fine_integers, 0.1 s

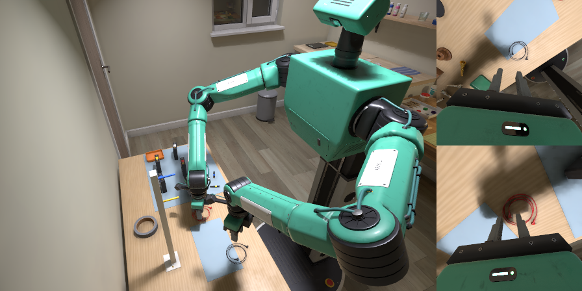R 545 -93 819, 0 1 -100, -45 -89 -1, 30. L 481 156 980, 0 1 -100, -77 -64 0, 30. Camera 707 601 1734, -27 -75 -60, -94 35 -1
54458,-9253,81927,-30496,7300,25,2983,48086,15560,98026,-28405,13290,77,3026

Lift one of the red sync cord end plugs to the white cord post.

54417,-9271,81884,-30498,7300,30,2983,48068,15528,98042,-28403,13289,76,3026
